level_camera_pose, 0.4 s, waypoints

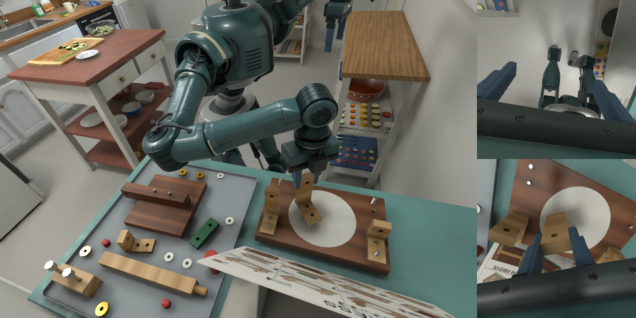R 116 453 367, 1 100 1, 96 -2 29, 35. L 296 327 862, 0 100 0, -55 0 -83, 110. Base. Camera 613, -7 70 71, 100 10 0
R529613342501600501596498529035 L574582465500600500445500417110 B500500500

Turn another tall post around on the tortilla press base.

R527613343501600501583498556000
